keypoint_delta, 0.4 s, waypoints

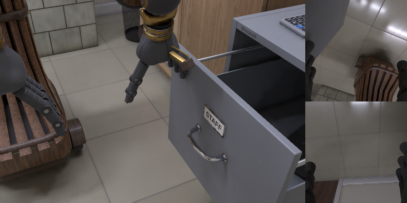R -220 350 380, 0 100 0, 91 0 42, 126, tips 0 -75 145, 23 74 147, 0 74 147, -23 74 147. L 9 428 641, -3 97 24, -76 14 -64, 126, tips 0 76 145, 23 -71 148, 0 -74 147, -23 -74 147. Camera 1066, 1 61 80, 100 -1 0

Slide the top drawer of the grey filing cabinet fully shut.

R500500500 L582510541529513518531478505t500500500i500485493m500500500
